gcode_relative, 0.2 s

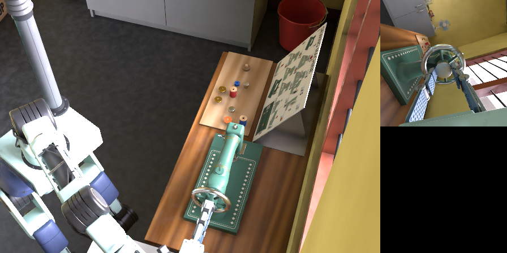R 534 176 175, -37 93 0, 3 1 100, 40. Base. Camera 982 -387 1547, -40 45 -80, 76 65 -2

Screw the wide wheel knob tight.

G91 G1 X0.9 Y0.0 Z0.0 A0.1 B0.1 C0.0 S54.0
